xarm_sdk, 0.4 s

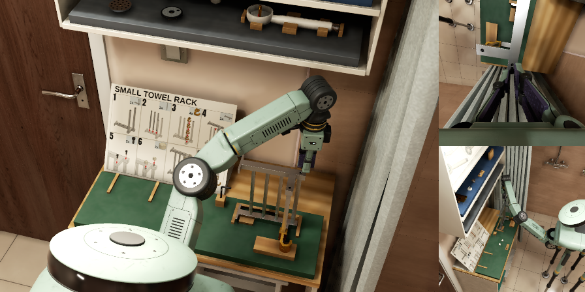R 728 -274 296, 0 0 -100, 99 13 0, 8. Base. Camera -354 -265 1375, 71 15 -69, 22 -97 1
arm.set_servo_cartesian([728.4, -274.3, 296.2, 179.9, 0.2, 97.7])
arm.set_gripper_position(59)
base.move(0.0, 0.0, 0.0)

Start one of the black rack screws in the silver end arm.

arm.set_servo_cartesian([728.8, -268.5, 290.8, 179.9, 0.2, 97.7])
arm.set_gripper_position(0)
base.move(-0.1, 0.0, 0.0)
